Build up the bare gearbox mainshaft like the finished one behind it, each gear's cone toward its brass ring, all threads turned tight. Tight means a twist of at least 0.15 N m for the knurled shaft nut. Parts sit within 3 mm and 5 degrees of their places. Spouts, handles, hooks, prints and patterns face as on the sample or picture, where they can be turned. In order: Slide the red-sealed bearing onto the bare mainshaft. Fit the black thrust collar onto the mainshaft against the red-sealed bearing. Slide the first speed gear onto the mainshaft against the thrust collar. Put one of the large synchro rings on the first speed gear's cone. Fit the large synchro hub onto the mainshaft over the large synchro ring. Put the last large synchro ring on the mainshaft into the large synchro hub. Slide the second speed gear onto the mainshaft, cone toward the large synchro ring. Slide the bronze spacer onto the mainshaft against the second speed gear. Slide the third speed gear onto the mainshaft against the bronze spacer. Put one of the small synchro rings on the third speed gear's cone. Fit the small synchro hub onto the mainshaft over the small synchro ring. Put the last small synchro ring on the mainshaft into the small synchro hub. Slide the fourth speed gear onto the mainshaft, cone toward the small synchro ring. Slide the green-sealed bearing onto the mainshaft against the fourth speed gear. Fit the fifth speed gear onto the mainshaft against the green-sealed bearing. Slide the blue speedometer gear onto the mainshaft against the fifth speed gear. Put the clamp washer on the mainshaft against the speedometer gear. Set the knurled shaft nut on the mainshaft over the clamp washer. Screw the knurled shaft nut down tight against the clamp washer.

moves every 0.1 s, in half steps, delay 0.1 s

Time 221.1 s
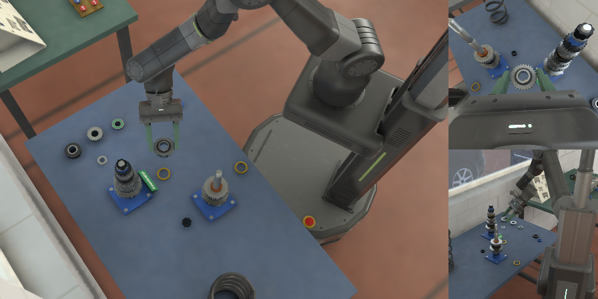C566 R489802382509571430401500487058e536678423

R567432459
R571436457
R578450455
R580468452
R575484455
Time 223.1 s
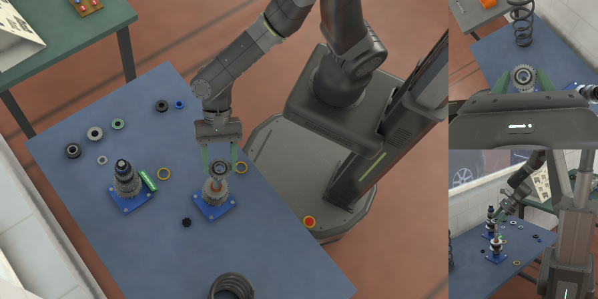C566 R521786362509571430401500487058e561663416

hold
hold
R503510503
R503524503
R502544501
R502558501
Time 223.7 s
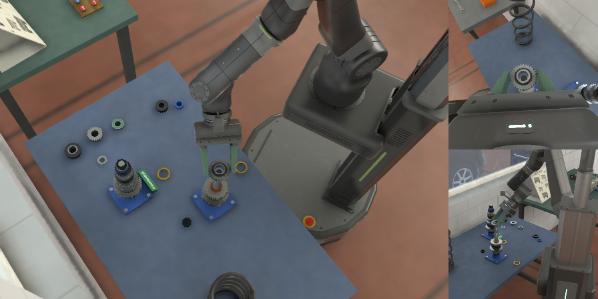C566 R521790362509571430401500487058e559664415

R502556501
R502544501
R502532501
R502528501
R502538501
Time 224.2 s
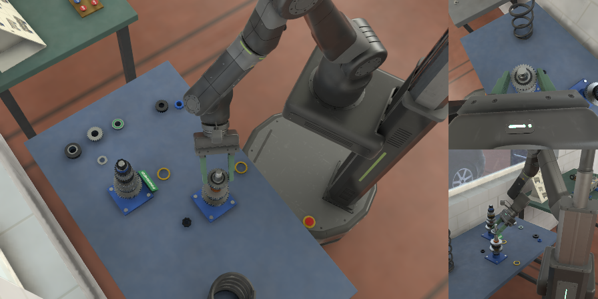C566 R521804362509571430401500487058e547673411

R501550498
R502542501
R503528500
R503514500
R501508498
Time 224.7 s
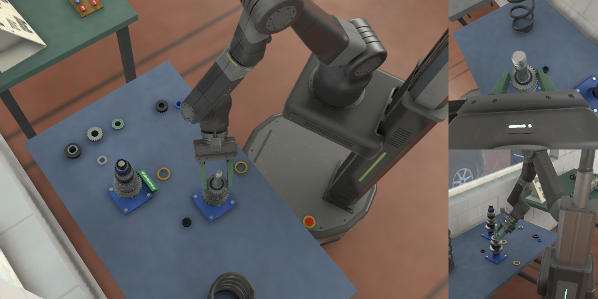C566 R521815362509571430401500487058e537681407

R500506500
R503504500
hold
R503500500500500500500
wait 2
R503500500500500500512
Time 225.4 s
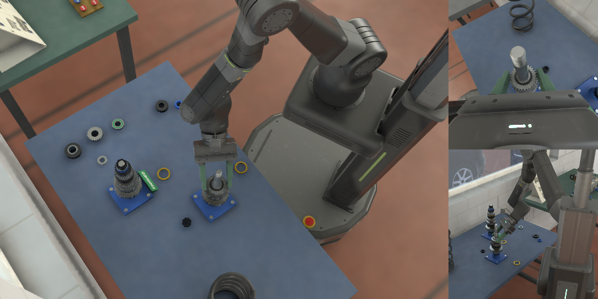C566 R521816362509571430401500487058e536682407

R502498501
R500494510
R498486524
R494474546
R482470560500504500482
R461484558500512500500
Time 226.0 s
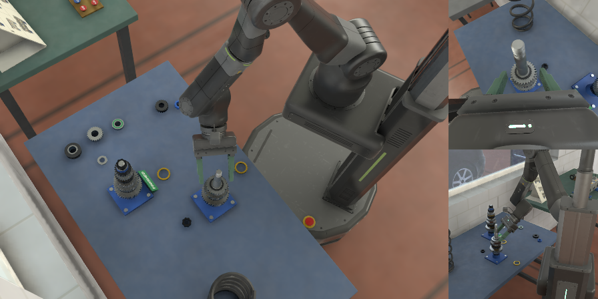C566 R520813367509571430401500487070e537680412

R438502545500520500500
R418518531500528500500
R407528523500532500500
R405534519500534500500
R408542518502532501500
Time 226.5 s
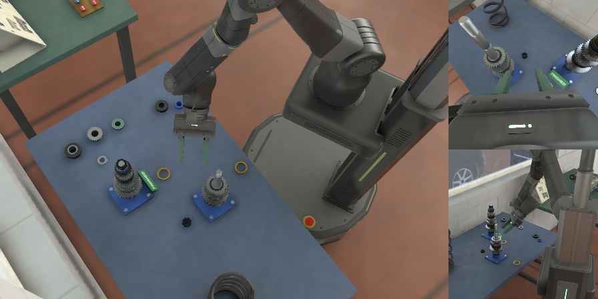C566 R501815379495570429400500508052e531683421

R425560514502526501500
R444574512500520500500
R468574508499512502500
R489566504500506503500
R502548501
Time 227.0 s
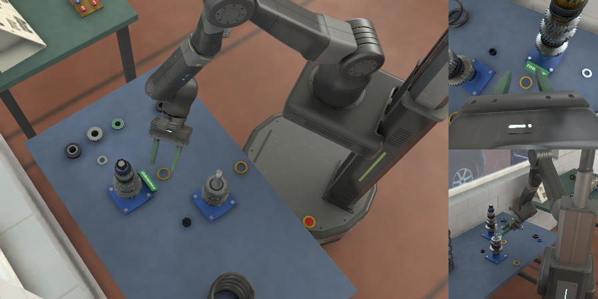C566 R483832382480571432404501529052e518699423

R503528500
R502510501500500500500
hold
hold
hold
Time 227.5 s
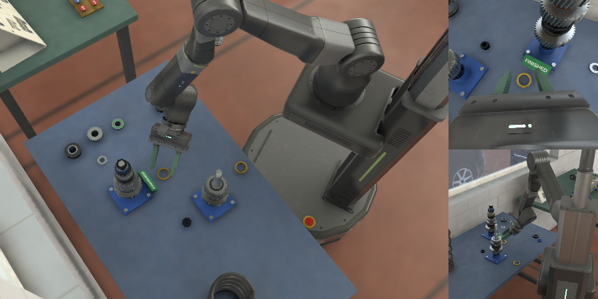C566 R482840382479571433405500530052e514705423

hold
R503510500
R503524500
R502532501
R502532501
R502524501
R503514500
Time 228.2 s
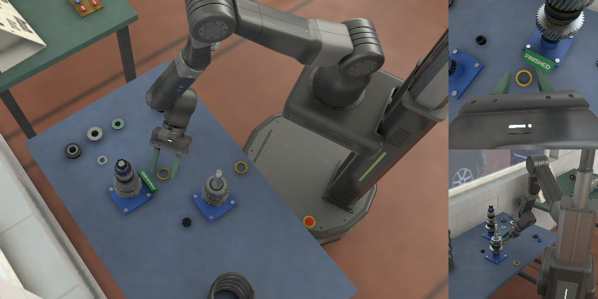C566 R482846382479571433405500530052e511711423

hold
hold
R502498501500500500473
hold
hold
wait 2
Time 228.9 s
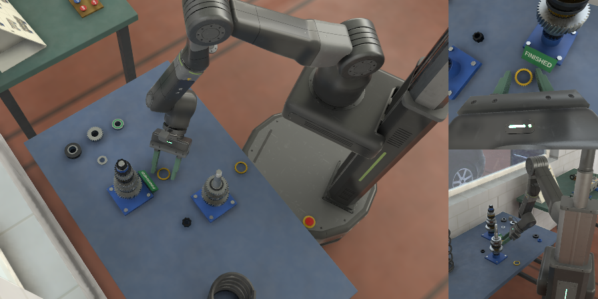C566 R483848382479571433405500530040e510713423

hold
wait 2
R502484501
R503468500
R507442498500498500500
R511418496500494500500
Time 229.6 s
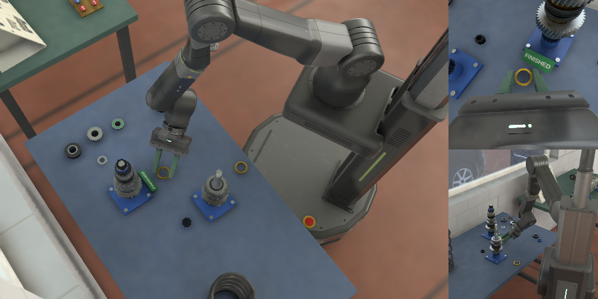C566 R483845382479571433405500530039e512710423

R520404491500490500500
R531402484500484500500
R540404479500480500500
R546404478500478500500
R547406476500476500500
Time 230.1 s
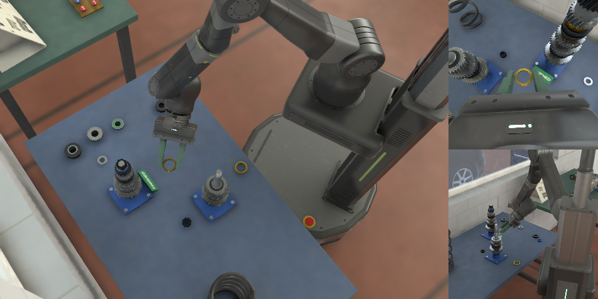C566 R490818378488571431401500517039e530684420

R547406476500474500500
R549406478498474499500
R550408476498476499500
R561422469500480500500
R573440464500484500500
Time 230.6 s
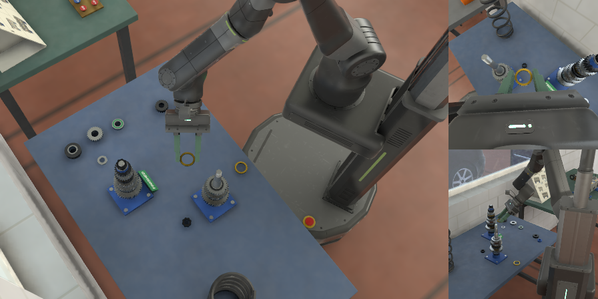C566 R502795372503571430400500496039e546671419

R573466464499488502500
R565490468
R547500476
R530500488
R514500496
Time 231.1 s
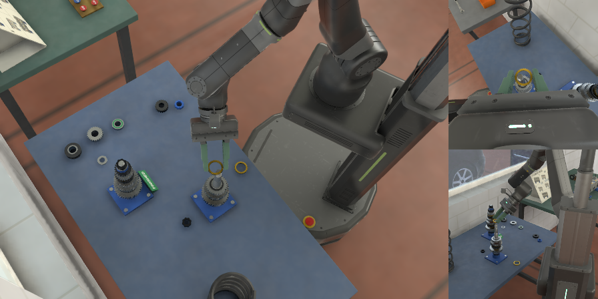C566 R520787363509571430401499487039e560663416

R506500499
R502500501
hold
hold
R502512501
R502528501
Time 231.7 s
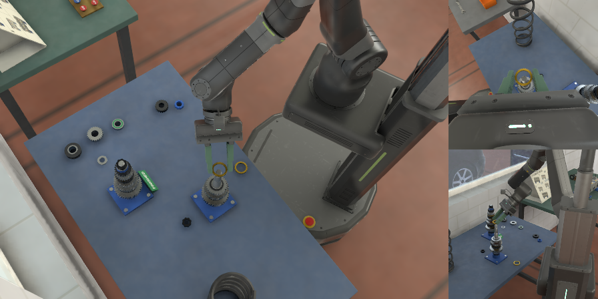C566 R521787362509571430401499487039e561663416

R500550500
R500568503
R500576503
R502574501
R502558501
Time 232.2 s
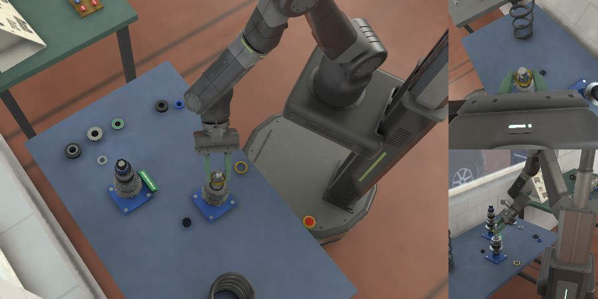C566 R521804362509571430401500487039e548672411

R502538501
R502522501500500500500
R502510501
R502506501
R502506501
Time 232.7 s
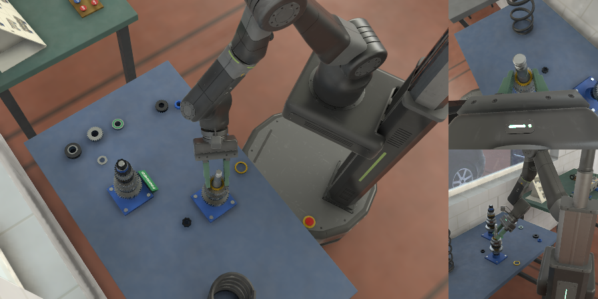C566 R521813362509571430401500487039e539679408

hold
hold
hold
R500500500500500500512
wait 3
R502498501
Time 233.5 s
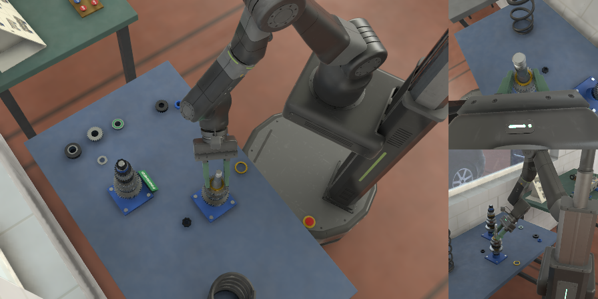C566 R521813362509571430401500487051e539680408

hold
hold
R501492511
R498484524
R491474546
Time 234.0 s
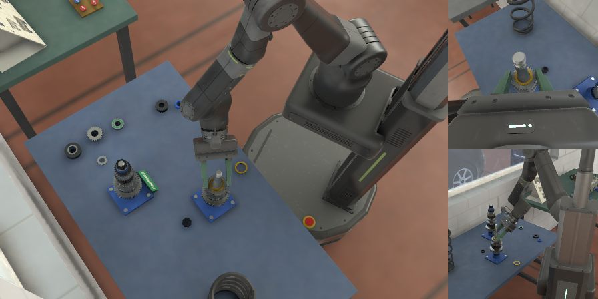C566 R521812364509571430401500487051e539679410

R481470562500502500500
R459478560500506500500
R435490548500508500509
R415502535500512500500
R406512524500514500500
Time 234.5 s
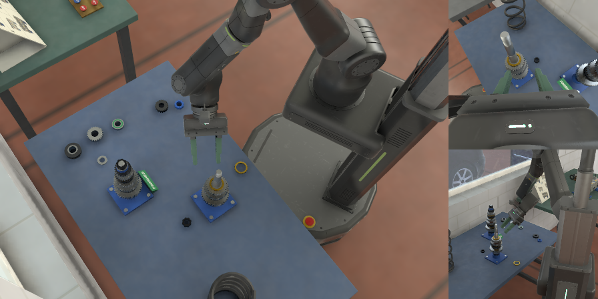C566 R511807377506571429400500491051e539676420

R403514522500514500500
R403514522502514501500
R403512522502516501500
R403512522500516500500
R401512520499514502500
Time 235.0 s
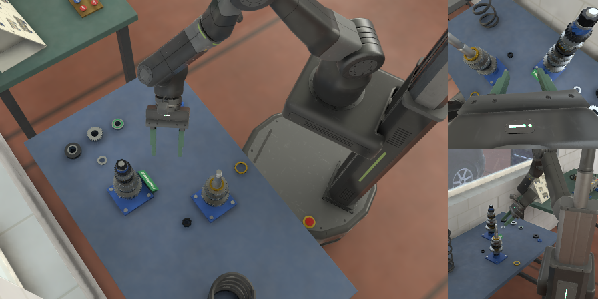C566 R484811383497571430400500505060e529685424

R401514523499514502500
R403514522502516501500
R403512522502516501500
R403512522499514502500
R403512522499514502500
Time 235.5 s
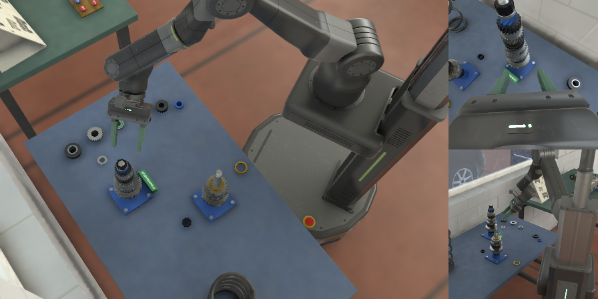C566 R456815389488571431402500518060e519697427

R403512522502516501500
R403512522502516501500
R403516522499516502500
R406524521499514502500
R421544518500512503500
